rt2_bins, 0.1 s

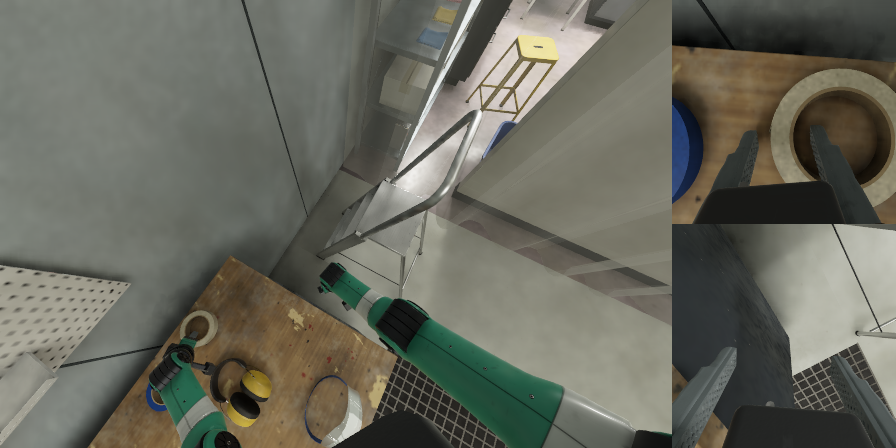R 332 -55 -14, 0 0 -100, 0 -100 0, 80. L 366 449 23, 29 30 -91, 72 -70 0, 44. Camera 251 -24 846, 33 -15 -93, -43 -90 0

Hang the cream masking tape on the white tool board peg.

0 128 128 128 128 128 128 0 128 128 128 128 128 128 115
